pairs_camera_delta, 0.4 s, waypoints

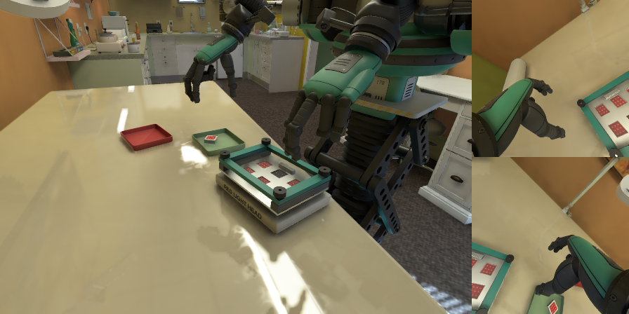R -53 -152 634, -1 89 46, -90 20 -39, 84, tips 15 -4 124, 24 93 126, 6 97 125, -10 40 67, -21 39 60. L 125 -24 409, -1 88 47, 83 -26 50, 84, tips 15 3 124, 24 -93 126, 6 -97 125, -10 -40 66, -21 -39 60. Base. Camera 380, 1 -88 -47

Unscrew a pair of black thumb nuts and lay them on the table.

R: position x=+30 y=+2 z=+4 rotation rx=+0.3 ry=+35.2 rz=+18.3 grip=-36 thumb thumb_x=+0 thumb_y=+21 thumb_z=+0 index index_x=+0 index_y=-17 index_z=+0 middle middle_x=+0 middle_y=-19 middle_z=+0 ring ring_x=+0 ring_y=+0 ring_z=+0 little little_x=+0 little_y=+0 little_z=+0 | L: position x=+0 y=+0 z=+0 grip=-36 thumb thumb_x=+0 thumb_y=-21 thumb_z=+0 index index_x=+0 index_y=+17 index_z=+0 middle middle_x=+0 middle_y=+19 middle_z=+0 ring ring_x=+0 ring_y=+0 ring_z=+0 little little_x=+0 little_y=+0 little_z=+0 | base forward=+0 left=+0 turn_left=+0.0
